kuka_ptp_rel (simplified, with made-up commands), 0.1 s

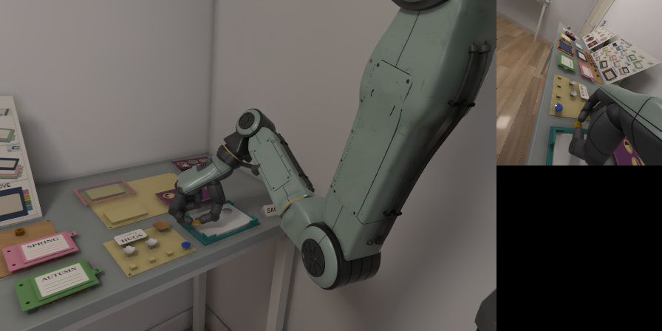R joints 13 6 109 39 -102 -66, 509 39 27, 1 3 -100, 41 91 3, 5, tips 23 38 129, 24 71 131, 8 54 76, -13 51 67. Torso joints 685. Base. Camera -110 393 461, 72 -58 -37, -60 -80 8

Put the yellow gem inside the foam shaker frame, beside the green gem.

PTP_REL {A1 2.35, A2 1.76, A3 -2.30, A4 0.47, A5 -0.94, A6 -2.06}
GRIP(0.0)
